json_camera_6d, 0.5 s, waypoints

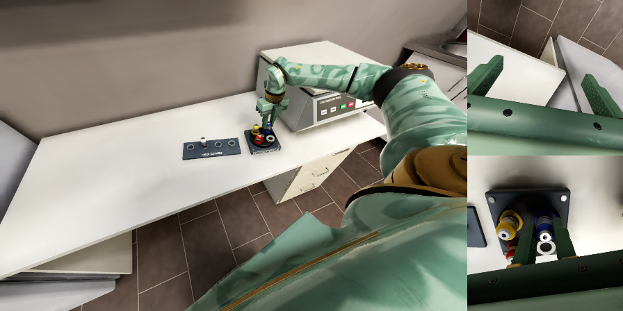R 144 -130 655, 0 62 79, 92 -30 23, 23. L -498 205 166, 0 61 79, -83 44 -34, 110. Base. Head -34 52. Camera 1261, 0 -61 -79
{"right": {"position": [0.144, -0.130, 0.655], "rotation": [-0.381, -0.728, 0.570, 0.925, -0.302, 0.231], "gripper": 0.023}, "left": {"position": [-0.498, 0.205, 0.166], "rotation": [0.559, 0.654, -0.509, -0.829, 0.441, -0.344], "gripper": 0.110}, "base": [0.000, 0.000, 0.000], "head": [-0.592, 0.909]}

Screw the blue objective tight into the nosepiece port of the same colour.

{"right": {"position": [0.144, -0.130, 0.654], "rotation": [0.649, -0.601, 0.467, 0.761, 0.510, -0.401], "gripper": 0.019}, "left": {"position": [-0.497, 0.205, 0.166], "rotation": [0.559, 0.655, -0.509, -0.829, 0.441, -0.344], "gripper": 0.110}, "base": [0.000, 0.001, 0.001], "head": [-0.591, 0.909]}
